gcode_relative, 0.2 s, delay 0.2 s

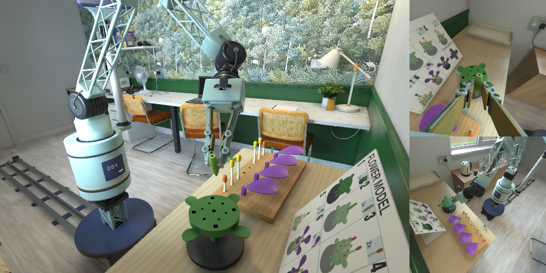R 855 -98 215, 18 -62 -76, -96 -27 -1, 22. Camera 1133 -546 493, -53 76 -37, 83 56 -4

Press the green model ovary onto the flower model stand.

G91 G1 X13.2 Y-21.8 Z-16.4 A-5.7 B-1.4 C0.6 S0.0
